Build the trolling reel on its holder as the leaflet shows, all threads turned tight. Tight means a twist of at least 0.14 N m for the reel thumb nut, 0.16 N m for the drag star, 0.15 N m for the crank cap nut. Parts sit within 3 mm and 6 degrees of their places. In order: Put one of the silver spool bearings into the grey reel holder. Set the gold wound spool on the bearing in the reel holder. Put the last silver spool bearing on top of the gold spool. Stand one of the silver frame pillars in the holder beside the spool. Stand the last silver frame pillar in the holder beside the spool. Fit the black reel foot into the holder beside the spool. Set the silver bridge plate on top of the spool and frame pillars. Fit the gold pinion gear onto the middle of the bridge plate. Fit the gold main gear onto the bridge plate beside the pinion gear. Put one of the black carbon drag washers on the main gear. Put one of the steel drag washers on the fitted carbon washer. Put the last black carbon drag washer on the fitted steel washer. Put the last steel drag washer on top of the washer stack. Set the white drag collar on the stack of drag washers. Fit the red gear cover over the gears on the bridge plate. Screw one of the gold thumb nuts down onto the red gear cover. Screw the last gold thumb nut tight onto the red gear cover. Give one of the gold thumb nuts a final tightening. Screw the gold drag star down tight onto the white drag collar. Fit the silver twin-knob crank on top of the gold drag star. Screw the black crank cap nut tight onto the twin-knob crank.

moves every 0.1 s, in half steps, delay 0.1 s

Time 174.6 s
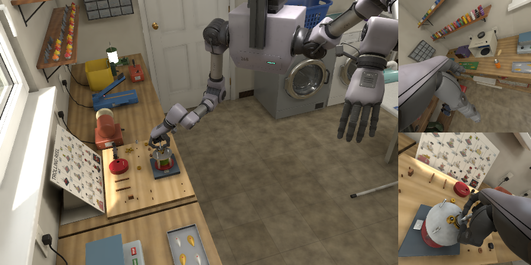C536 R431749567499600500400499507013t515526609i522562610m505544563r488542556l472540551e505712631 L585622421500600500548500588096t515512623i526395624m505394625r484394622l460398603e636567511

Rt500498500i500502500
Rt500494500i500505500
Rt501496500i501506500m500499505r500499504l500499504
Rt501499500m500499507r500499505l501498505
Rt500502500m500499507r500499506l500498505
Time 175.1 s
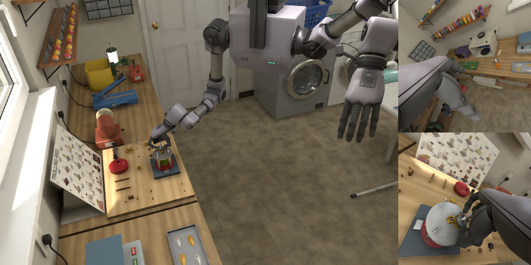C536 R431749567499600500400499507021t515521609i523569610m505543566r488541558l473539554e505712631 L585622421500600500548500588096t515512623i526395624m505394625r484394622l460398603e637567511

R500492500t500502500m500500506r500499506l500499504
R500476500l500500503
R498456502
R491438509
R475446529500502502500m500500501r500500501
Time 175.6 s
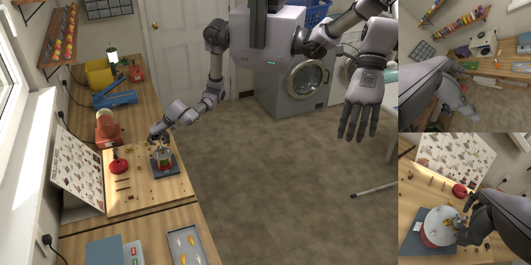C536 R431742567499600500400499507019t515523609i523570610m505543573r489540565l473538559e504712630 L585622421500600500548500588096t515512623i526395624m505394625r484394622l460398603e637567511

R452482556500506502500
R436516574500506500500
R431534579500506500500
R435542576500506500500
R438548574500506500500
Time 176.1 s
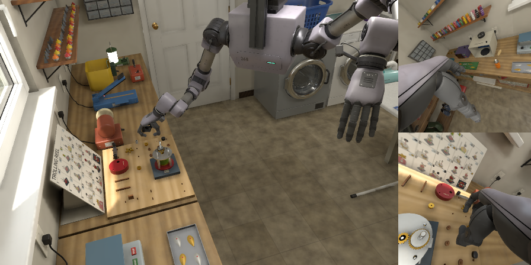C536 R417742584498600500401498512019t515523609i523570610m505543574r489540566l473538559e484704651 L585622421500600500548500588096t515512623i526395624m505394625r484394622l460398603e637567511

R438550572500506502500
R440554572500508502500
R442556569
R440560572500506502500
R445558565500506502500
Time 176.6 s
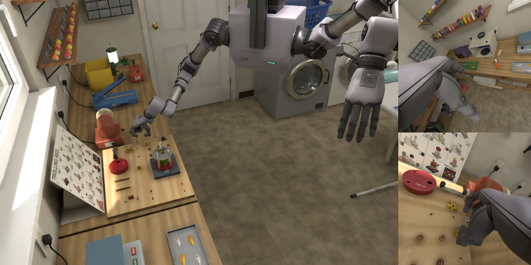C536 R400757604498600500401498517019t515523609i523570610m505543574r489540566l473538559e471689666 L585622421500600500548500588096t515512623i526395624m505394625r484394622l460398603e637567511

R454554554500506500500
R465548543
R477538527500502502500
R490526513
R497512504
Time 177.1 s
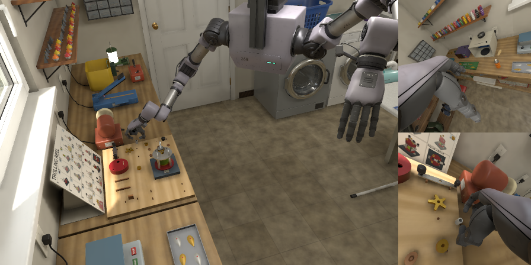C536 R390770615497600500402497521019t515523609i523570610m505543574r489540566l473538559e469689664 L585622421500600500548500588096t515512623i526395624m505394625r484394622l460398603e636567511

R498502502
hold
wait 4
R498512496t500503500i500497500
R495524495t501503499i500496498r500500499
R498528496t502514495i499486493m500500498r500501498l500500499
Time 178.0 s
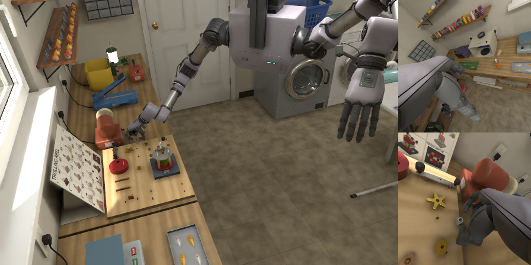C536 R389771616497600500402497521018t515523609i523569610m505543574r489540566l473538559e470691663 L585622421500600500548500588096t515512623i526395624m505394625r484394622l460398603e636567511

R498522500t500501500i500499500m500501500r500501500l500500501
R500512500t500503499i500496499m500500499r500501500l500500499
Rt499495502i501506503m500500501r500500501l500500501
hold
R500500502
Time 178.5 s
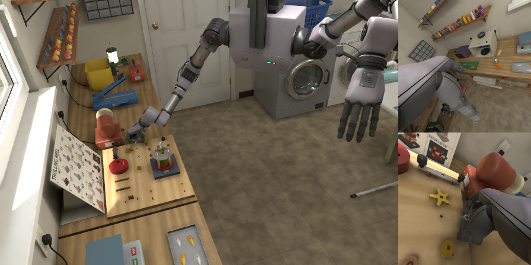C536 R389776615497600500402497521008t516530607i522562608m505543574r489541565l473538559e472694659 L585622421500600500548500588096t515512623i526395624m505394625r484394622l460398603e636567511

hold
hold
Rt500504500i500497500
Rt500505500i500496500
Ri500495500
Ri500495500
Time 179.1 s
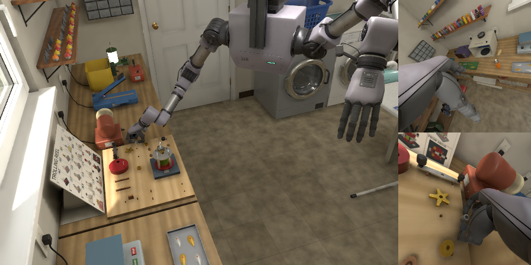C536 R389776615497600500402497521009t516530608i522564609m505543574r489541566l473538560e472694659 L585622421500600500548500588096t515512623i526395624m505394625r484394622l460398603e636567511

Rt500501500i500495500
Rt500502500i500495500
Rt500503500i500495500
Rt500500499i500499500
Rt501502498i500498498m500500498r500500498l500500498
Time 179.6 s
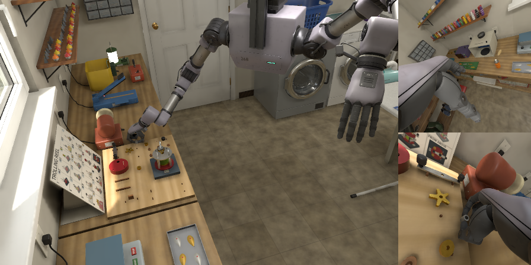C536 R389776615497600500402497521003t515532608i522557610m505543574r489541566l473538560e472694659 L585622421500600500548500588096t515512623i526395624m505394625r484394622l460398603e636567511

Rt501503498m500500497r500500497
R500494500t501505499i500496498m500500497r500500497l500500497
R500484500m500500497r500500497
R502470498m500500497r500500497l500500498
R505458493500498500500m500500497r500500497l500500498
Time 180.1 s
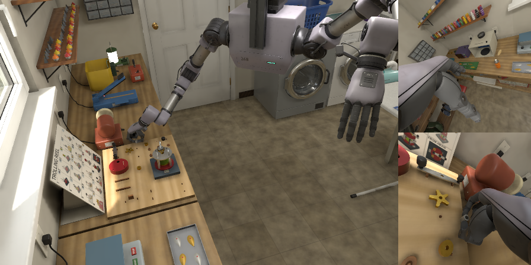C536 R389775615497600500402497521002t516533608i522557609m505544571r489541562l473538557e471693660 L585622421500600500548500588096t515512623i526395624m505394625r484394622l460398603e637567511

R516450482500494500500m500500497r500501497l500500498
R528442466500488500500
R541440453500484498500m500500497r500501498l500501498
R548442444500482498500
R553446439500480500500
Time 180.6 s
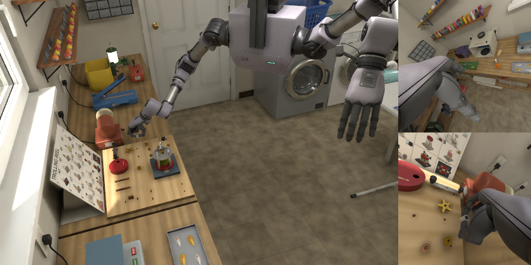C536 R395760608497600500401497513002t516533608i522557609m505544566r488542558l473538554e468686668 L585622421500600500548500588096t515512623i526395624m505394625r484394622l460398603e637567511

R559448434500476500500
R558452432500476498500m500501500l500501499
R558454432500476498500
R560458430500476498500
R560462430500478500500
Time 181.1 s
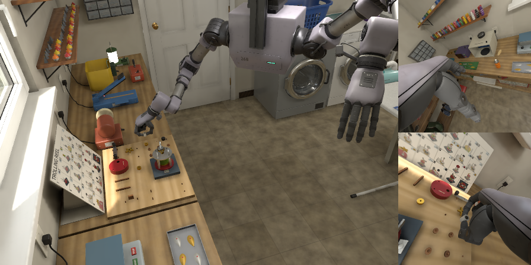C536 R411746590497600499400497492003t515533608i522557609m505544565r488542557l472539552e473689667 L585622421500600500548500588096t515512623i526395624m505394625r484394622l460398603e636567511

R560462428500476500500
R558468432500476500500
R550476444500480500500
R543484453500484498500
R534492462500488498500
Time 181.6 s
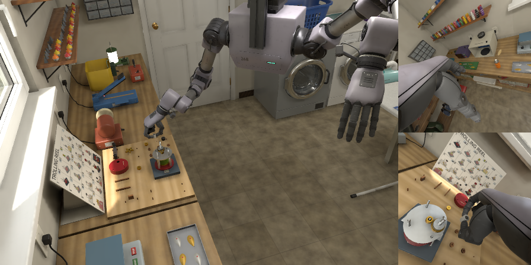C536 R426737573497600499404497471003t515533608i522557609m505544565r488542557l472540552e489704652 L585622421500600500548500588096t515512623i526395624m505394625r484394622l460398603e636567511

R521502473500492500500
R514506484500494500500
hold
hold
hold
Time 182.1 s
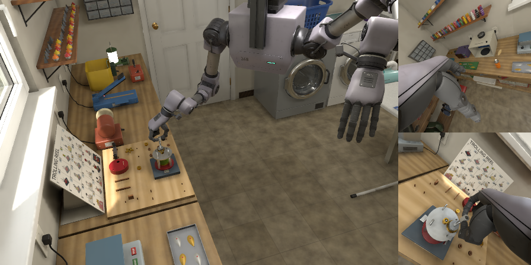C536 R432736566497600499407497464003t515533608i522557609m505544565r488542557l472540552e497709644 L585622421500600500548500588096t515512623i526395624m505394625r484394622l460398603e636567511

R500500500
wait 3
R500504500
R500508500
R500506500
hold
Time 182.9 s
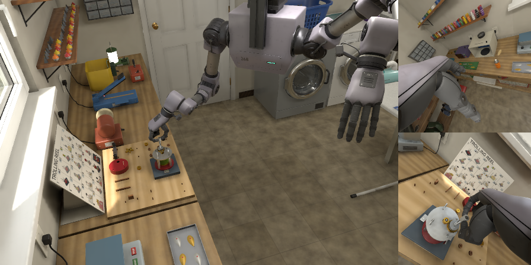C536 R432737566497600499407497464003t515533608i522557609m505544565r488542557l472540552e497709644 L585622421500600500548500588096t515512623i526395624m505394625r484394622l460398603e637567511

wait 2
R498502498
R498504498
R500504500
R500504500
R500506500
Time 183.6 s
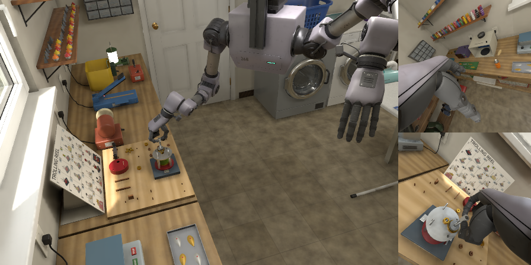C536 R431738566497600499407497464003t515533608i522557609m505544565r488542557l472540552e497709644 L585622421500600500548500588096t515512623i526395624m505394625r484394622l460398603e636567511

R500506500
R500508500
R500510500
R500514500
R500520500
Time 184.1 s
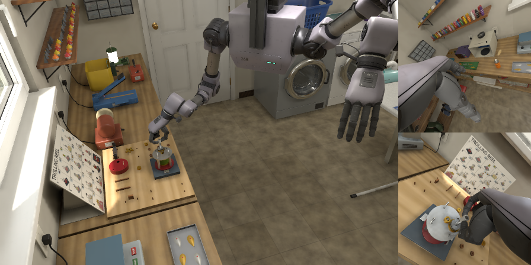C536 R431741566497600499407497464003t515533608i522557609m505544565r488542557l472540552e498709644 L585622421500600500548500588096t515512623i526395624m505394625r484394622l460398603e636567511

R500524500
R500526500
R500524500
R500518500
R500512500
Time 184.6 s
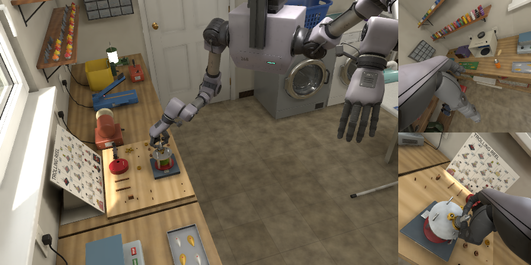C536 R431747566497600499407497464003t515533608i522557609m505544565r488542557l472540552e500709644 L585622421500600500548500588096t515512623i526395624m505394625r484394622l460398603e636567511

R500506500
hold
hold
Rt500502499i500498499
Rt500500499i500499500
Rt500499500i500501500
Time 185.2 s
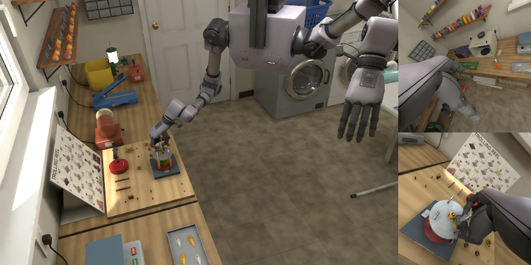C536 R431748566497600499407497464003t515533608i522557609m505544565r488542557l472540552e500709644 L585622421500600500548500588096t515512623i526395624m505394625r484394622l460398603e636567511

hold
Rt500499500i500501500
Rt500499500i500502500
Rt500495500i500505500
Rt500496500
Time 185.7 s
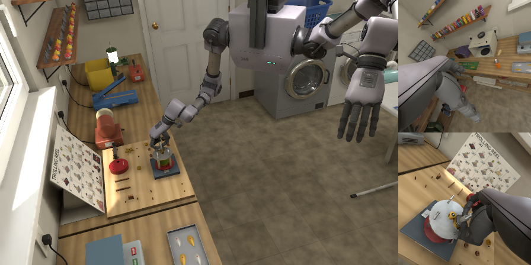C536 R431748566497600499407497464006t515531608i522559610m505544565r488542557l472540552e500709644 L585622421500600500548500588096t515512623i526395624m505394625r484394622l460398603e636567511

Rt500498500i500503500m500499505r500499504l500499504
Rt500501500m500499507r500499505l500498505
R500492500i500501500m500500506r500499506l500499505
R500478500m500500504r500499505l500499503
R498460500m500500503l500500502
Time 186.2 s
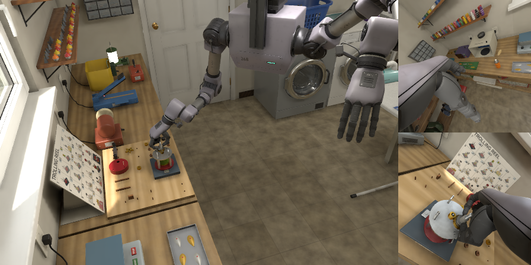C536 R432747566497600499407497464010t515529608i522564610m505544571r489541562l473538557e500709644 L585622421500600500548500588096t515512623i526395624m505394625r484394622l460398603e636567511

R496442500500498500500
R478440499500492500500l500500501
R447458496500482498500
R421484495502472498500
R411514495502468500500
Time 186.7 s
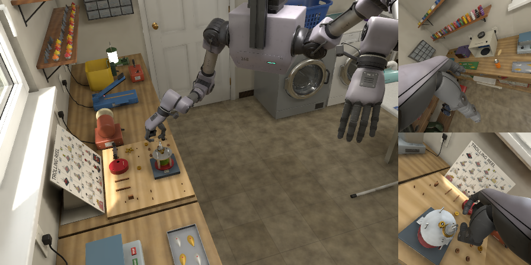C536 R426735566498600498409497458010t515529608i522564610m505543574r489540566l473538559e487705648 L585622421500600500548500588096t515512623i526395624m505394625r484394622l460398603e637567511

R413538494500468500500
R415548494500468498500
R417552496500470498500
R419558496498470500500
R421562495498472500500
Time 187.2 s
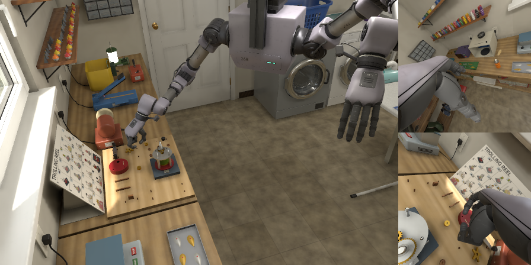C536 R402744564500600500426500433010t515529608i522564610m505544574r489540566l473538559e464694651 L585622421500600500548500588096t515512623i526395624m505394625r484394622l460398603e637567511

R423562495500472500500
R429560495500474502500
R437556496500476502500
R449548496500480500500
R461534495500486500500
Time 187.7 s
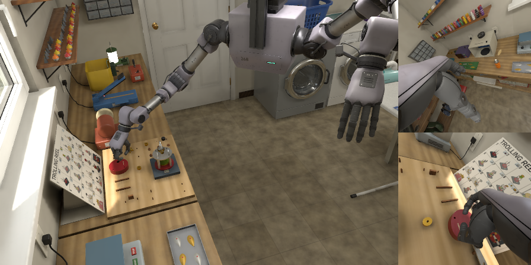C536 R382760563500600500446500416010t515529608i522564610m505544574r489540566l473538559e456694634 L585622421500600500548500588096t515512623i526395624m505394625r484394622l460398603e636567511

R477522497502492502500
R492510499
hold
R500500500500500500500
hold
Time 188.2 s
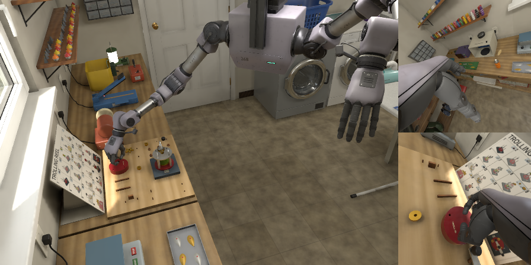C536 R377765562500600500452500412010t515529608i522564610m505544574r489540566l473538559e453692625 L585622421500600500548500588096t515512623i526395624m505394625r484394622l460398603e636567511

hold
Rt500499502i500501502m500500501
Rt500493508i501510510m500501511r500499505l500499501
Rt500479516i502525516m500510532r500502527l501497515
Rt500468513i503534511m500539546r498529551l499510539
Rt500468505i502527503m500559536r496557547l492543546
Ri501512499m500543516r495556525l487563526
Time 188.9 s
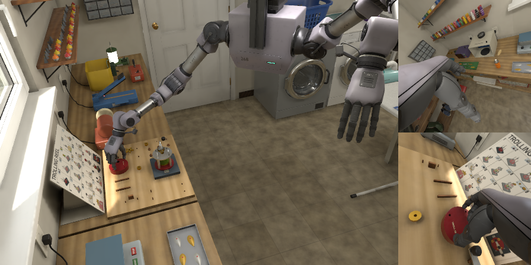C536 R377765563500600500452500412066t515502625i525597626m505568619r488554610l473540591e453692625 L585622421500600500548500588096t515512623i526395624m505394625r484394622l460398603e636567511

Ri501505498m500524501r497533505l490547504
Ri500502499m500510499r498517498l495524494
Rl498509496
Ri500501500
R500504500
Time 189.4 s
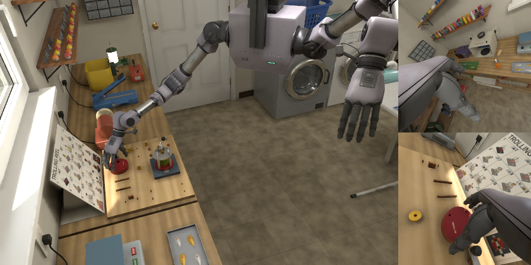C536 R377765563500600500452500412096t515488623i526605624m505606625r484606622l461601604e453692625 L585622421500600500548500588096t515512623i526395624m505394625r484394622l460398603e637567511

R498512498
R500520498
R500524498
R500526498
R500522498
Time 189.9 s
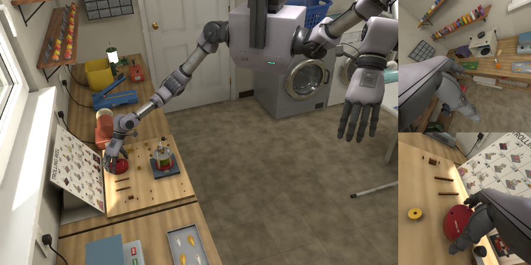C536 R376770562500600500452500412096t515488623i526606624m505606625r484606621l460602603e453693621 L585622421500600500548500588096t515512623i526395624m505394625r484394622l460398603e636567511

R500516500
hold
R500502500
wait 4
Rt500505501i500496501m500499500r500499500
Rt500509501i499492501m500495500r500495500l501497502
Rt500507501i500496501r501494500
Rt500501501i500499501m500495500r500495500l501497502
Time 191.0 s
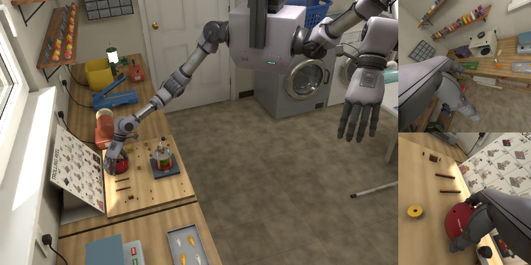C536 R376772562500600500452500412096t515492624i526603625m505604625r484604622l461601604e453693618 L585622421500600500548500588096t515512623i526395624m505394625r484394622l460398603e636567511

Rt500508501i500495501m500498500r501494500l501496502
Rt501517503i499488502m500498501l501495502
Rt502529503i499486502m500496501
Rt501529503m500494501r500496501
Ri499487502m500492500r500494501
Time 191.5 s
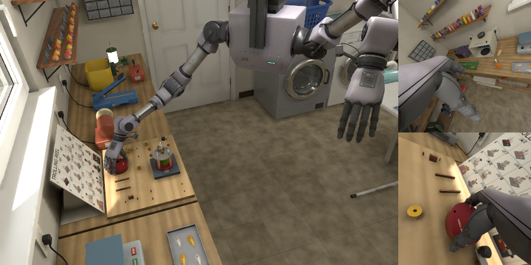C536 R376772562500600501452501412093t515494625i525601625m505603625r485599621l462594607e453693618 L585622421500600500548500588096t515512623i526395624m505394625r484394622l460398603e636567511

Rt500521501i499486502
hold
R500494500
R500482500
R502464500
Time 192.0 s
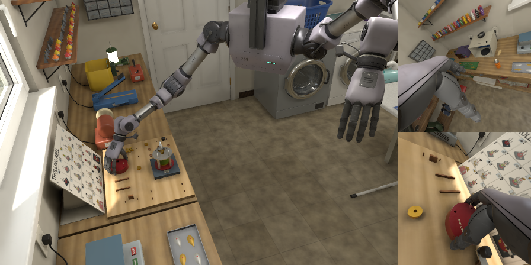C536 R376771562500600500452500412091t515495624i525599625m505602625r485598622l462594607e453693619 L585622421500600500548500588096t515512623i526395624m505394625r484394622l460398603e636567511

R504450502
R516438500
R532428498
R548424498
R560426497
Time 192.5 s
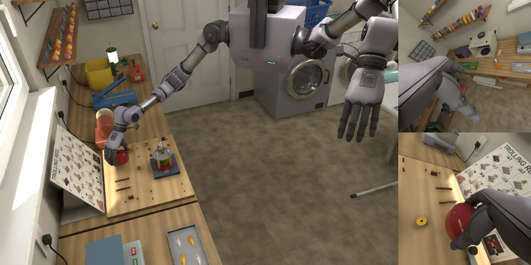C536 R381755562500600501452500412091t515495624i525599625m505602625r485598622l462594607e453692632 L585622421500600500548500588096t515512623i526395624m505394625r484394622l460398603e637567511

R574428495t501523502i499489502
R580434494
R584442496
R588446495
R590454495
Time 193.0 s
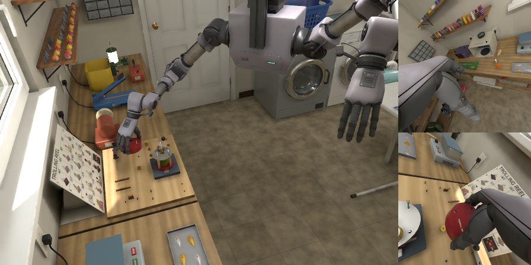C536 R403737561499600501452500413091t515495624i525599625m505602625r485598622l462594607e455687651 L585622421500600500548500588096t515512623i526395624m505394625r484394622l460398603e637567511

R594460493500498498500
R594468495
R592476495
R578492495
R564508494
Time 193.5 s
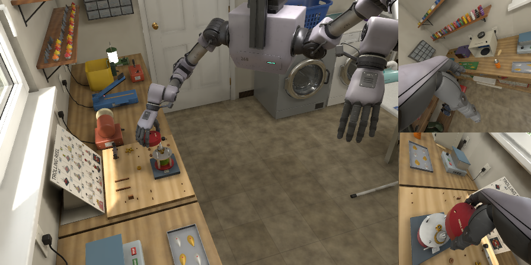C536 R428728559500600500452500412091t515495624i525599625m505602625r485598622l462594607e463689659 L585622421500600500548500588096t515512623i526395624m505394625r484394622l460398603e637567511

R542518497
R524522499
R508516501
R502508500
hold
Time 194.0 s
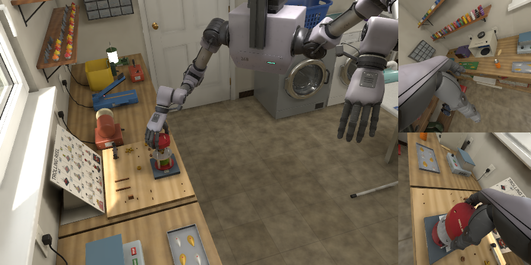C536 R436733559500600500452501412091t515495624i525599625m505602625r485598622l462594607e477699655 L585622421500600500548500588096t515512623i526395624m505394625r484394622l460398603e636567511

hold
hold
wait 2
R502502500500502502500
R502504498
R504506498
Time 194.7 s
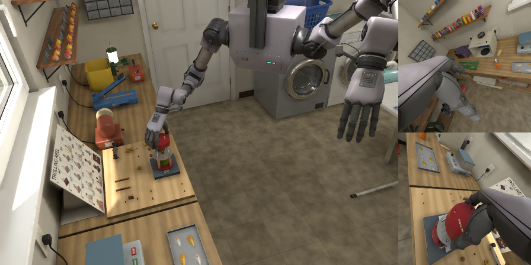C536 R436733559500600500452500412091t515495624i525599625m505602625r485598622l462594607e478700655 L585622421500600500548500588096t515512623i526395624m505394625r484394622l460398603e636567511

R500506500
R500508500
R500510500
R500510500
R500512500
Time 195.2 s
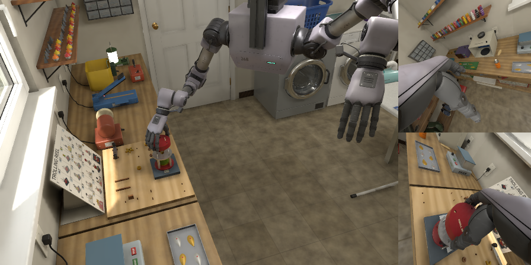C536 R436735559499600501452500412091t515495624i525599625m505602625r485598622l462594607e480701653 L585622421500600500548500588096t515512623i526395624m505394625r484394622l460398603e637567511

R500518500
R500526500
R500540500
R500546500
R500536500
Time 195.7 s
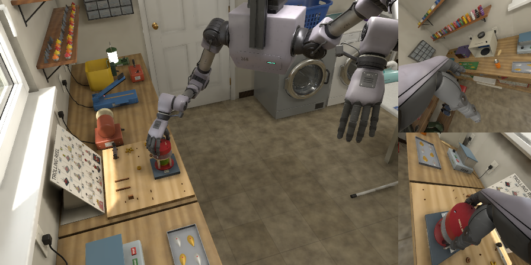C536 R436743559500600501452500413091t515495624i525599625m505602625r485598622l462594607e484703652 L585622421500600500548500588096t515512623i526395624m505394625r484394622l460398603e636567511

R500520500
R500512500
R500510500
hold
R500500500
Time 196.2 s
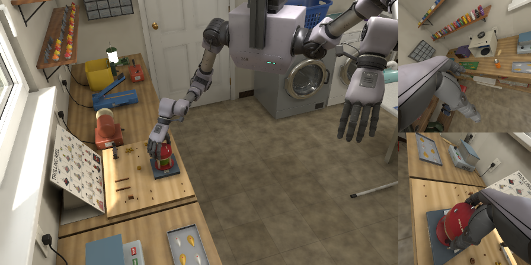C536 R436748559499600501452500413091t515495624i525599625m505602625r485598622l462594607e487705651 L585622421500600500548500588096t515512623i526395624m505394625r484394622l460398603e636567511

hold
R500500500500502500500
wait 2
Rt501517502i500492502m500495501r500496501
Rt500505501i500497501m500498500r500499500
Rt500499500i500499500m500501500r500501500
Ri500501500l500501500
Rm500501500r500501500
Rt500500501i500501500m500501500r500501500l500501500
Rt500498500i500502500m500503500r500503500l499503499
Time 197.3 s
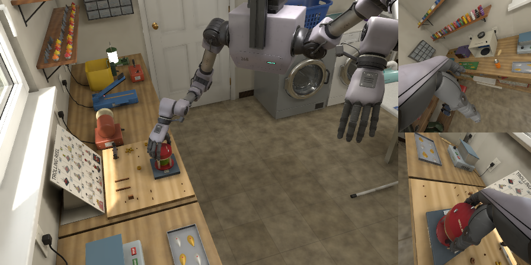C536 R436748559499600500451500413096t514492624i526602625m505604625r485599622l462595607e488705651 L585622421500600500548500588096t515512623i526395624m505394625r484394622l460398603e636567511

Rt500495499i500505499r499507500l499505498
Rt501496499
Ri500501500l499504498
R500498500t501500500l499504498
R500488500t500501500i500498500
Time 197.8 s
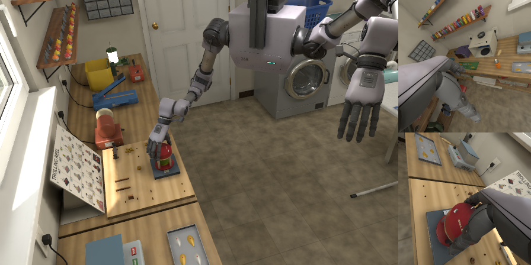C536 R436748559499600500451500413096t515487623i526607624m505606625r484606622l461601604e488705650 L585622421500600500548500588096t515512623i526395624m505394625r484394622l460398603e636567511

R500472500
R500456500
R500446500
R500450500
R500458500
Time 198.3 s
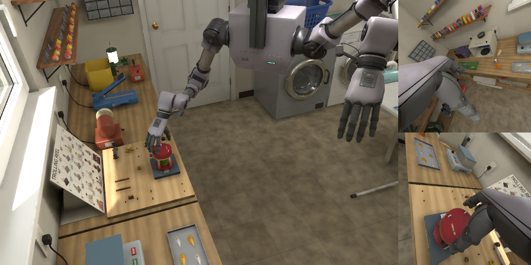C536 R436738559499600500451500413096t515488623i525601626m505606625r484606622l460603603e483703652 L585622421500600500548500588096t515512623i526395624m505394625r484394622l460398603e636567511

R500476500
hold
hold
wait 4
Rr501484501l501495503
Rr504457492l506472506
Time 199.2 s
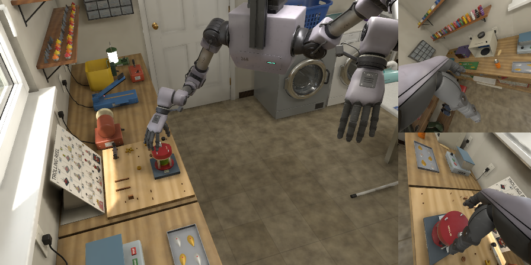C536 R436734559499600500451500413096t515488623i525601626m505606625r484606622l460603603e479701653 L585622421500600500548500588096t515512623i526395624m505394625r484394622l460398603e637567511

Rr505440465l512443491
Rr503455448l511443461
Rl505470455
hold
Rr500499494l500500491
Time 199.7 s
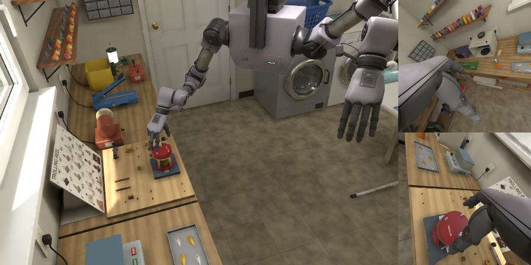C536 R436734559499600500451500413096t515488623i525601626m505606625r489540573l473536572e479701653 L585622421500600500548500588096t515512623i526395624m505394625r484394622l460398603e636567511

Rr500501496l500500495
Rr500501497
hold
hold
R494486501500496500500t500509502i500499500m500496501
